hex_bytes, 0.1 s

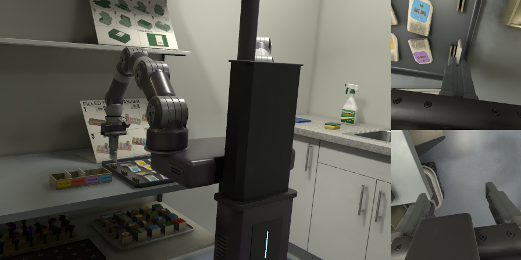R 268 389 1687, 0 100 0, 81 0 58, 94. L -324 395 1543, 0 100 0, -81 0 -58, 2. Base. Camera 475, 1 18 98, 100 -5 0

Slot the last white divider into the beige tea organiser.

8008008008008008000008D28D874480F7EE810FFF800800800
